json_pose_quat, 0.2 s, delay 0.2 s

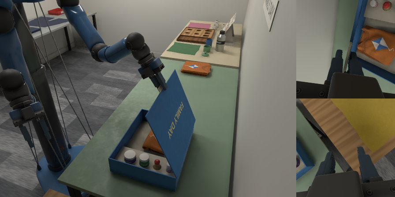R 432 -469 351, 55 -29 -79, -46 -89 0, 46. L 727 -55 391, 56 -3 -83, -83 -2 -56, 15. Base. Camera 981 -843 881, -31 77 -55, 93 37 -1
{"right": {"position": [0.432, -0.469, 0.351], "rotation": [0.077, 0.918, -0.225, 0.318], "gripper": 0.046}, "left": {"position": [0.727, -0.055, 0.391], "rotation": [0.194, -0.679, 0.674, -0.218], "gripper": 0.015}, "base": [0.000, 0.000, 0.000]}

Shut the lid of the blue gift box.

{"right": {"position": [0.431, -0.469, 0.351]}, "left": {"position": [0.680, -0.057, 0.367], "rotation": [0.232, -0.669, 0.660, -0.250]}}
